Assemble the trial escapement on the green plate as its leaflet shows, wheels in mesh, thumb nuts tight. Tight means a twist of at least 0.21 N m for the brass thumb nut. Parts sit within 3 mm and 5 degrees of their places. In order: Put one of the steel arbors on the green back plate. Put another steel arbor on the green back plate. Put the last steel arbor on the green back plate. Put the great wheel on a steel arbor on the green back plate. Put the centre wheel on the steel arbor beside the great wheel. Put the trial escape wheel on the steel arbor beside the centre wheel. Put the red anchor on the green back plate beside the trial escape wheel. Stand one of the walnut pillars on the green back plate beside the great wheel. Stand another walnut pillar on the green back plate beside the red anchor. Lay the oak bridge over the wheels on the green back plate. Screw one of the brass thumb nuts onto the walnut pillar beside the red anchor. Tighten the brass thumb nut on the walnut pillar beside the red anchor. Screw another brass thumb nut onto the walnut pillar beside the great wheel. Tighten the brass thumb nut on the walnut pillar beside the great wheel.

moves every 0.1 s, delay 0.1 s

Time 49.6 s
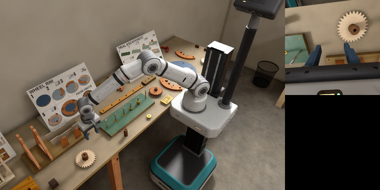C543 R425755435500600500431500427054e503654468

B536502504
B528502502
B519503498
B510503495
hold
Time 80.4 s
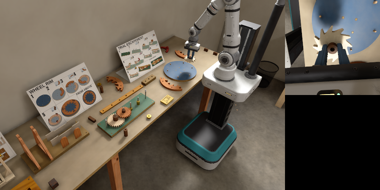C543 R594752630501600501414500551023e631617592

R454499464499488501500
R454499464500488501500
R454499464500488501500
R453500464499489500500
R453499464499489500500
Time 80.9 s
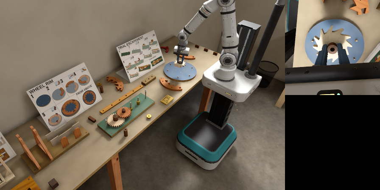C543 R568751610501600501404500529023e621618588

R454499465499488501500
R454499464500488501500
R454500464500488500500
R454500464500489500500
R454499465499488501500
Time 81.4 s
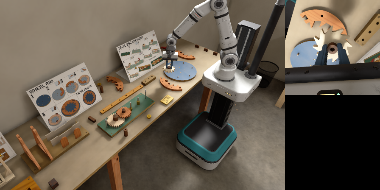C543 R545750591501600501400501509023e607623583

R455498464499488501500
R456498463499488500500
R457499461500489500500
R458499461500489500500
R460498460500488501500
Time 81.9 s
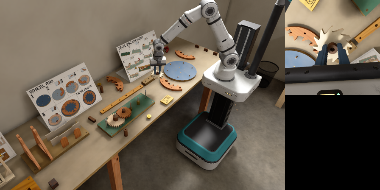C543 R524750574501600500401501490023e593630575

R461498459499488501500
R462498458499488501500
R463498457500489500500
R464498455500489500500
R466498454500488500500
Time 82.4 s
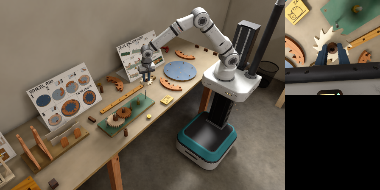C543 R504749553500600500405500469023e580641565

R467498454499488501500
R469498454499489501500
R471499456500490501500
R474500459500489500500
R479503466500487500500
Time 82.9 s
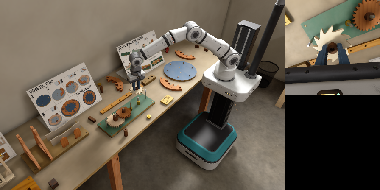C543 R485748527500600501414501449023e569657553

R484508475499485500500
R489512484499483501500
R493515491500482501500
R497514496500485500500
R499511498500489500500
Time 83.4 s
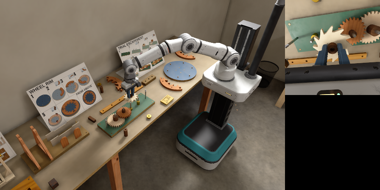C543 R477753515500600501431500427023e562672546

R500505500500494500500
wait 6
R500499501
hold
hold
hold
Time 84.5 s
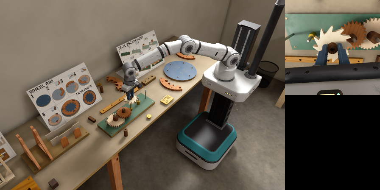C543 R477756514500600501439501421023e562673546

R500503500
R499507500499500500500
R499509500
R499508501
R500509501
R500513500
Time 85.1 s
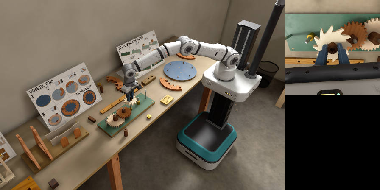C543 R477759514500600500439500421023e561675546

R500517500499501501500
R501519501
R501516501
R500511501
R500508500
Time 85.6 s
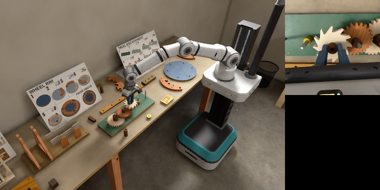C543 R477768515499600499438499421023e560677546

R500505500
R500503500
hold
hold
R500499500
R501496500500502500500
